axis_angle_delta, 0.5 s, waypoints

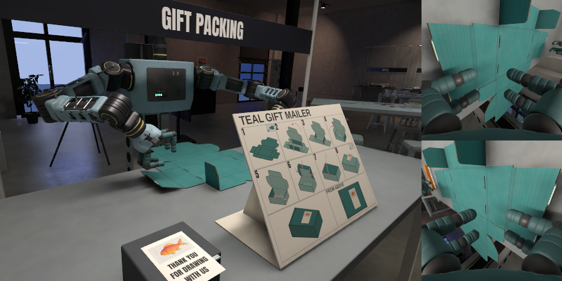R 487 -211 79, 0 68 -73, 0 -73 -68, 38, tips 19 -28 112, 19 26 110, -19 26 111, -19 -27 111. L 489 218 78, 0 -69 -73, 0 -73 69, 38, tips 19 27 112, 19 -27 111, -19 -26 110, -19 27 112. Base. Camera 1175 -595 349, -75 61 -26, 62 78 3

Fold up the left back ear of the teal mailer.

right position: -6.6 1.4 1.0; rotation: -1.00 0.00 -0.03 6.9; gripper: 3.9; thumb: 0.0 0.0 -0.1; index: 0.0 0.1 0.2; middle: 0.0 0.1 0.1; ring: 0.0 -0.1 0.0
left position: -6.9 -2.2 1.0; rotation: 1.00 0.00 -0.01 7.1; gripper: 3.8; thumb: 0.0 -0.1 0.0; index: 0.0 0.0 0.1; middle: 0.0 -0.1 0.1; ring: 0.0 0.1 0.0
base: 0.0 0.0 0.0
